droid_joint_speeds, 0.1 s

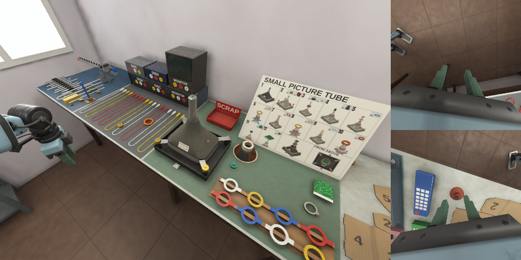R joints 114 125 -120 50 -66 67 104, -82 -828 55, 0 0 -100, 8 100 0, 37. L joints 113 60 -103 73 -87 73 -48, 550 488 59, 0 1 -100, 88 48 0, 42. Torso joints 405. Base. Head 0 44. Camera 196 0 554, 72 0 -70, -1 -100 0

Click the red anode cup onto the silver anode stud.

[0.31, -0.07, -0.36, -0.15, 0.02, -0.14, -0.06, 0.67, 0.00, 0.00, 0.00, -0.01, 0.00, 0.00, -0.01, 0.62, 0.000, 0.000, 0.000, 0.00, 0.00, 0.00]
